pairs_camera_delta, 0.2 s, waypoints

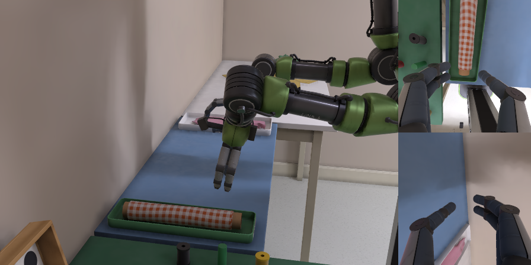R 42 -32 1449, -83 45 31, -53 -82 -21, 32, tips 0 -25 145, 12 24 147, -12 24 146. L 59 99 1034, -18 91 37, 21 -34 92, 52, tips 0 35 145, 12 -34 147, -12 -34 147. Base. Camera 1365, 1 -94 -34

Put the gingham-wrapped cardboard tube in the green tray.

done
